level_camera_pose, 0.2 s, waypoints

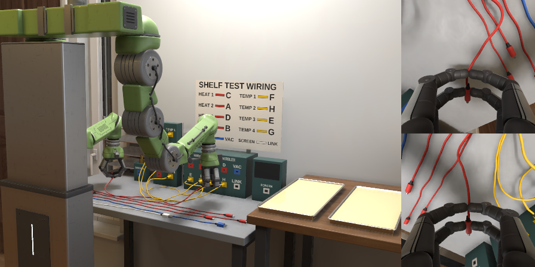R 46 476 1746, 7 100 -1, -17 2 99, 0, tips 18 -7 131, 18 7 130, -18 11 129, -18 -11 129. L -394 496 1984, -4 100 4, -93 -2 -36, 0, tips 18 7 131, 18 -6 131, -18 -11 130, -18 10 130. Base. Camera 1351, 0 14 99, 100 -1 0
R512619686507600499483502599000t500500500i500500500m500500500r500500500 L401624746496600504407498464000t500500500i500500500m500500500r500500500 B500500500

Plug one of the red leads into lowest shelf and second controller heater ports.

R505615696508600502461501592000t500509494i500486491m500487493r500513493 L413623746500600507401501486000t500490494i500514490m500513493r500487493
